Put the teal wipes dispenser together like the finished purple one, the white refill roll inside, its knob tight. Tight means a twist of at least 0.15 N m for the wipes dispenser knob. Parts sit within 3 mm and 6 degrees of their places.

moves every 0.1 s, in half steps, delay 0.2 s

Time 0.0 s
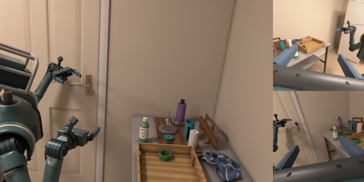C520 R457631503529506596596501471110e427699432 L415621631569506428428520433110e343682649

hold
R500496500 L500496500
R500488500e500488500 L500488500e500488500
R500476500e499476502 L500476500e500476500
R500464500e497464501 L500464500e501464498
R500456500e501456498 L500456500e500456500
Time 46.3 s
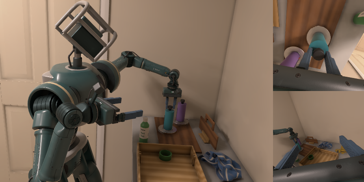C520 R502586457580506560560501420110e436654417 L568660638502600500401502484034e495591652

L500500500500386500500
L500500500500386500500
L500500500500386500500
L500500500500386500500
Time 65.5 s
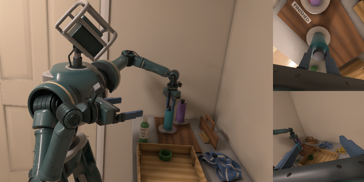C520 R502586457580506560560501420110e436654417 L568662638502600500563498423029e495590652

L500500500502606501500
L500500500502612501500
L500500500500614500500
L500500500500614500500
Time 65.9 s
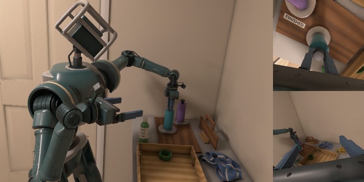C520 R502586457580506560560501420110e436654417 L568662638502600500518499402028e495591652

L500500500500614500500
L500500500501614498500
L500500500501616498500
L500500500501616498500
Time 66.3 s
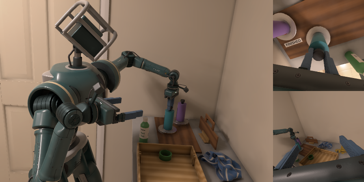C520 R502586457580506560560501420110e436654417 L568662638501600499439500421028e495591652

L500500500501614498500
L500500500501614498500
L500500500501614498500
L500500500501614498500
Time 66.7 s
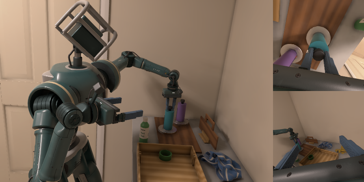C520 R502586457580506560560502420110e436654417 L568662638501600499400501492028e495591652

L500500500501616498500
L500500500500616500500
L500500500500612500500
L500500500500598500500
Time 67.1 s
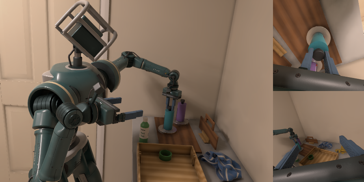C520 R502586457580506560560502420110e436654417 L568662638502600500427501568028e495592652

L500500500500580500500
L500500500500550500500
hold
hold
